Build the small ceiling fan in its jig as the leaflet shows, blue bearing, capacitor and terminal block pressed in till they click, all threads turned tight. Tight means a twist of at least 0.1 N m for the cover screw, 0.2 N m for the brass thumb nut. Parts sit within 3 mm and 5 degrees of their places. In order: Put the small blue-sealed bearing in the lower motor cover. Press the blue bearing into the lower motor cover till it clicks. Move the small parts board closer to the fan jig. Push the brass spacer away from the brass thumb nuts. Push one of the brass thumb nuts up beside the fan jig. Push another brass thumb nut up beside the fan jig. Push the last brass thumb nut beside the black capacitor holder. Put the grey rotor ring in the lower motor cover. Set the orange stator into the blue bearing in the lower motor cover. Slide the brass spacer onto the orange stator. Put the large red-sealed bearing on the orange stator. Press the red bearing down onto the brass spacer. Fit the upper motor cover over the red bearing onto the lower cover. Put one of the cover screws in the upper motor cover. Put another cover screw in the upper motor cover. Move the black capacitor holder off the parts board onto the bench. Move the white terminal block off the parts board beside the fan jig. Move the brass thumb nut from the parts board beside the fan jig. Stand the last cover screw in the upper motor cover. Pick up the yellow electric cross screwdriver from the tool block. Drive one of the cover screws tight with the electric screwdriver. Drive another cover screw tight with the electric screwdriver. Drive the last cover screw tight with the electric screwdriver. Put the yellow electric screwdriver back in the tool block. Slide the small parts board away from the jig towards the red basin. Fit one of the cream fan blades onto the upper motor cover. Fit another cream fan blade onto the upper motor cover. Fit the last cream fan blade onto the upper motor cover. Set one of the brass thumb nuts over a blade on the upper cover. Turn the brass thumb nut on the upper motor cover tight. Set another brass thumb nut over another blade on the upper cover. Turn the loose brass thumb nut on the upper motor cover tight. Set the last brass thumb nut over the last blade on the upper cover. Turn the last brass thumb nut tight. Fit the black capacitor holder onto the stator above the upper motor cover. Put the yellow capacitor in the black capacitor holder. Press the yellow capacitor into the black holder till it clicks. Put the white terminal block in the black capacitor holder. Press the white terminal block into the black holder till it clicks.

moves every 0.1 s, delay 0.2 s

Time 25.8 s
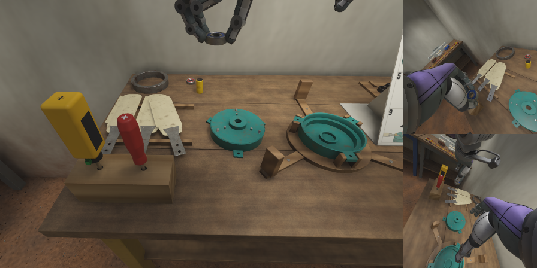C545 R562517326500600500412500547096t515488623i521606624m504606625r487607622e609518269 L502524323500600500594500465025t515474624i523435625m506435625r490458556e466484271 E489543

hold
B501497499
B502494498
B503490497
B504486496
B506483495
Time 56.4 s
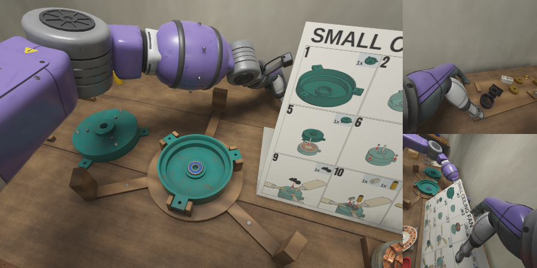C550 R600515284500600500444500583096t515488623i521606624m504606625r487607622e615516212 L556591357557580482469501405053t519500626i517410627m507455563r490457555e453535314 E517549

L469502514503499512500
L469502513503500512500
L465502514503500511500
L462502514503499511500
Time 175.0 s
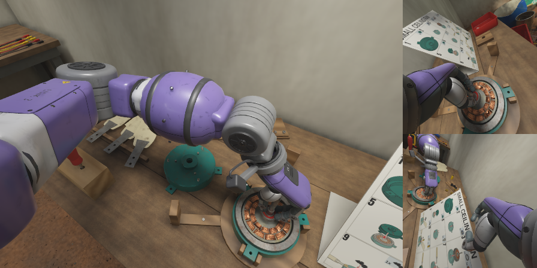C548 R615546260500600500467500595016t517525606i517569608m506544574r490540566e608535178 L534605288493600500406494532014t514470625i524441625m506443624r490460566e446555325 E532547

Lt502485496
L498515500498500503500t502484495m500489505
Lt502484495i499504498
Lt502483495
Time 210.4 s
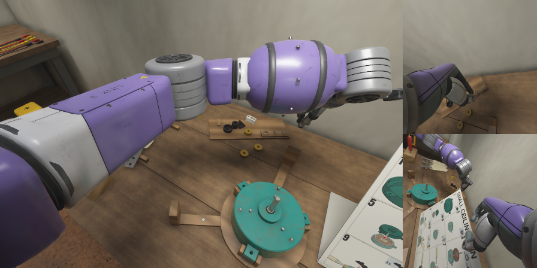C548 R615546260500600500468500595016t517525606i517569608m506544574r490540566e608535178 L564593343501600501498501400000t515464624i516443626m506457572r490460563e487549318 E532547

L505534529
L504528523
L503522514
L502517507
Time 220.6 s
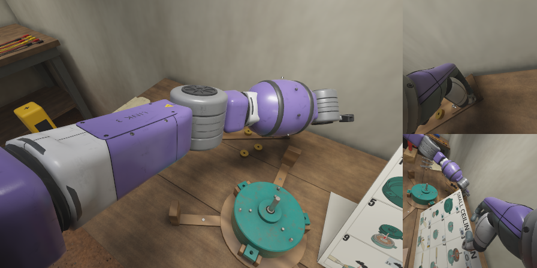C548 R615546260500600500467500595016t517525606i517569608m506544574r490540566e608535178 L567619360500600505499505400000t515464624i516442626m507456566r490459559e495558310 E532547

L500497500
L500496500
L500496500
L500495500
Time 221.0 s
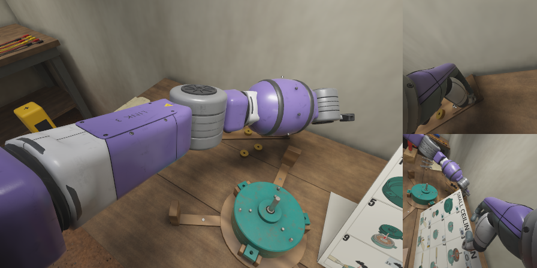C548 R615546260500600500467500595016t517525606i517569608m506544574r490540566e608535178 L567619359500600504499504400000t515464624i516443626m507456565r490458558e495558310 E532547

L500494500
L500495500
L500497500
hold
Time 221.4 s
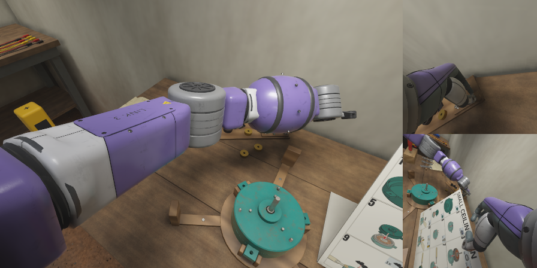C548 R615546260500600500467500595016t517525606i517569608m506544574r490540566e608535178 L567617359500600505499505400000t515464624i516443626m507456565r490458558e495557311 E532547

hold
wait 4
L500495500
L500489500
L500478500
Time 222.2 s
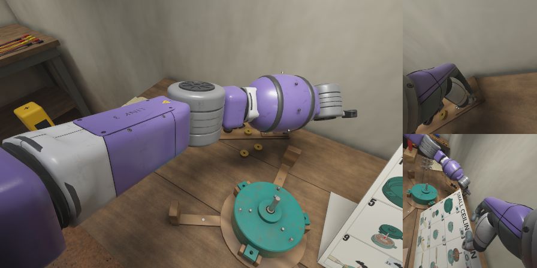C548 R615546260500600500467500595016t517525606i517569608m506544574r490540566e608535178 L567616359500600505499505400000t515464624i516443626m507456565r490458558e495557311 E532547

L500469500
L499457498
L498451493
L497454480499500500500e491481510
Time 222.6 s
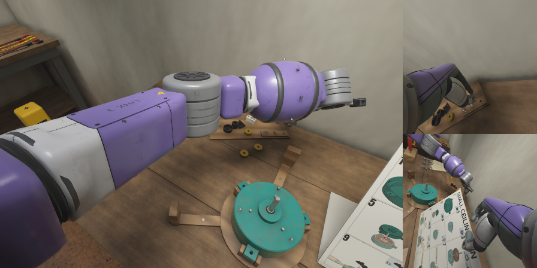C548 R615546260500600500467500595016t517525606i517569608m506544574r490540566e608535178 L567606359500600505499505400000t515464624i516443626m507456565r490458558e493554313 E532547

L494466466e489486509
L492479455498501500500e489495507
L491489448e491502504
L491496446498501501500e497500502
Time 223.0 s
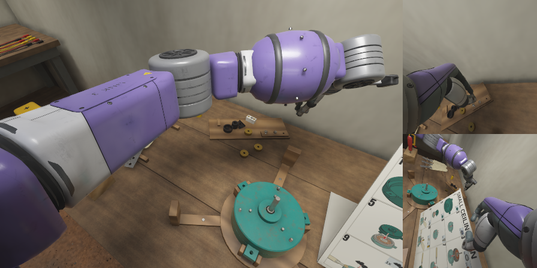C548 R615546260500600500467500595016t517525606i517569608m506544574r490540566e608535178 L565589349501600504499504400000t515464624i516443626m507456565r490458558e489547317 E532547

L491497443498501501500e499489503
L491497445498501501500e503480502
L491497444498501501500e506475500
L491497445498501501500e511472497
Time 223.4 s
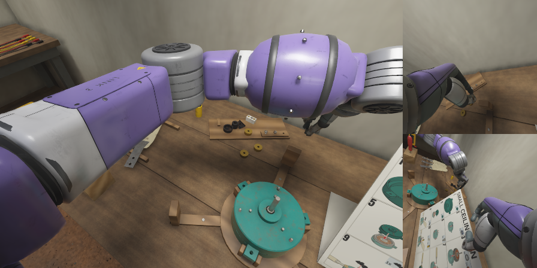C548 R615546260500600500467500595016t517525606i517569608m506544574r490540566e608535178 L561586327501600502497502400000t515464624i516443626m507456565r490458558e487545319 E532547

L491497445498501501500e513470495
L491500444498501501500e517470491
L492505446498501500500e519471488
L493518457498501500500e520478486
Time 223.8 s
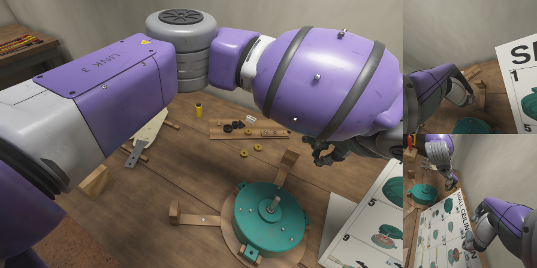C548 R615546260500600500467500595016t517525606i517569608m506544574r490540566e608535178 L557584304501600501495501400000t515464624i516443626m507456565r490458558e490534318 E532547

L495531469e518489487
L497540482498500501500e514508491
L499541493e509520495
L500537499
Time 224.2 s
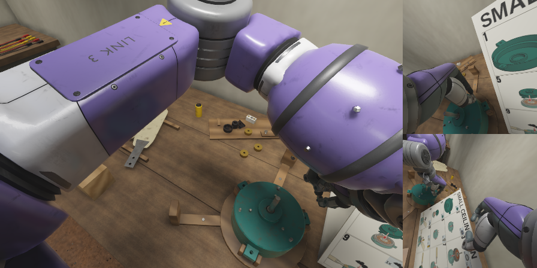C548 R615546260500600500467500595016t517525606i517569608m506544574r490540566e608535178 L554593288501600499494499400000t515464624i516443626m507456565r490458558e498526313 E532547

L501526500
L500514500
hold
L500500500
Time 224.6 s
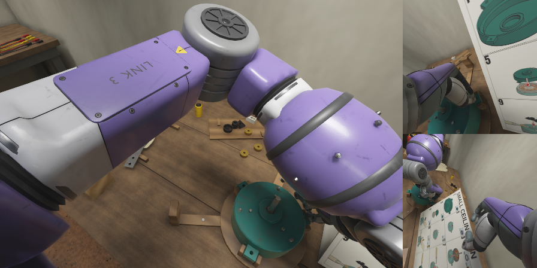C548 R615546260500600500468500595016t517525606i517569608m506544574r490540566e608535178 L553606287500600498494498400000t515464624i516443626m507456565r490458558e501533311 E532547

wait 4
L500503500501500500500
L500505499502500500500
L500506499502500500500
L500505500
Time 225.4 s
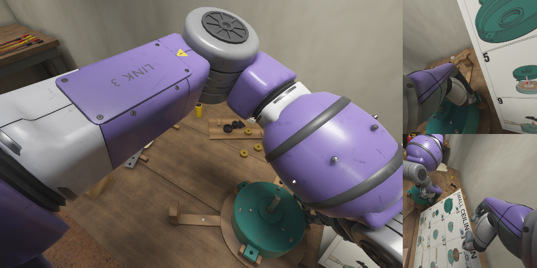C548 R615546260500600500467500595016t517525606i517569608m506543574r490540566e608535178 L554607287500600498494498400000t515464624i516443626m507456565r490458558e501534311 E532547

L500504500
hold
L500500500
hold
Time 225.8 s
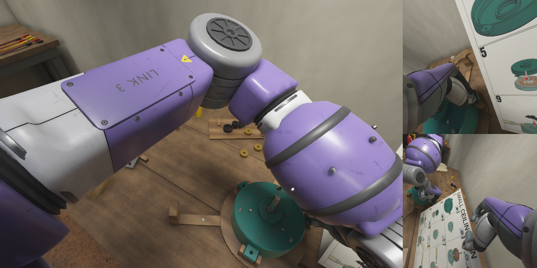C548 R615546260500600500467500595016t517525606i517569608m506544574r490540566e608535178 L553609287500600500494500400000t515464624i516443626m507456565r490458558e502535310 E532547

hold
L500502500
L500504500
hold
Lt500495498i501505498
Lt500498499i500502499
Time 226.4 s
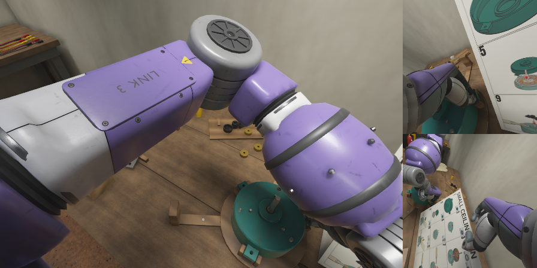C548 R615546260500600500467500595016t517525606i517569608m506544574r490540566e608535178 L553610287500600500494500400000t515464624i516443626m507456565r490458558e502536310 E532547

Lt500501500i500499500
Lt500501500i500498500
Lt500501500i500498500
Lt500502500i499497500
Lt500505500i499494500m500500501r500500501
Lt500504500i499495500m500499503r500501504
Lt500502500m500500504r500501506
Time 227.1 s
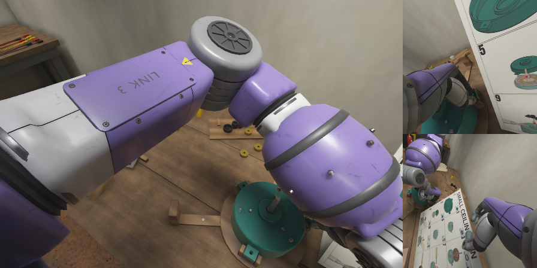C548 R615546260500600500467500595016t517525606i517569608m506544574r490540566e608535178 L553610287500600500494500400003t515467624i516441625m507456565r490458558e502536310 E532547

Lm499500504r500501505
L500499500m499500504r500501504
L500492500m500500502
L500484500m500500502r500500502
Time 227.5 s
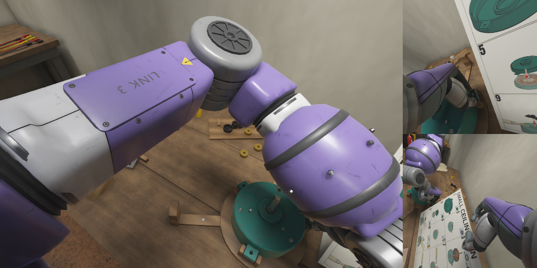C548 R615546260500600500467500595016t517525606i517569608m506544574r490540566e608535178 L553610287500600500494500400010t515470624i515436625m507456569r490459563e502536310 E532547

L500475500m500500502e498482501
L500469500m500500502
L500472500m500500502
L500482500
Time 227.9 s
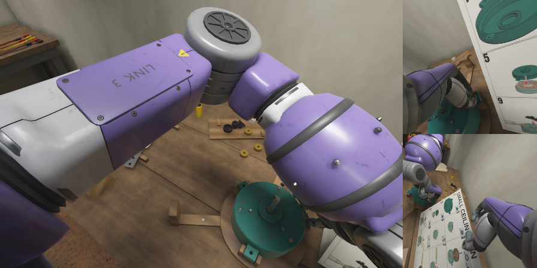C548 R615546260500600500467500595016t517525606i517569608m506544574r490540566e608535178 L553604287500600500494500400009t515470624i515436625m506456572r490460566e501532311 E532547

L500490500m500500502
hold
hold
L500500500
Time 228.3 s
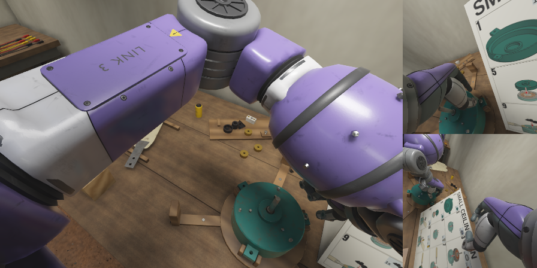C548 R615546260500600500467500595016t517525606i517569608m506544574r490540566e608535177 L554596287500600500494500400009t515470624i515436625m506456574r490460566e500528311 E532547

L500500502t500501500
L501498510
L502496521
L502494535501500500500
L503492545501499500500e480489512
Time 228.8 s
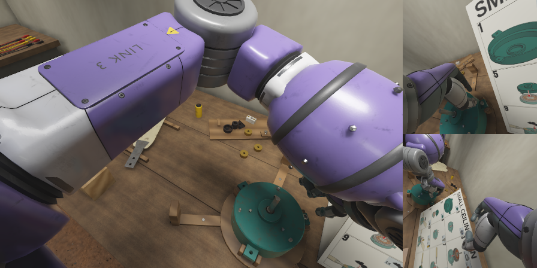C548 R615546260500600500467500595016t517525606i517569608m506544574r490540566e608535178 L554595289500600500494500400010t515471624i515436625m506456575r490460566e500527312 E532547

L503490551501499500500
L504489553501499500500
L504490555501499500500
L504490554501499500500
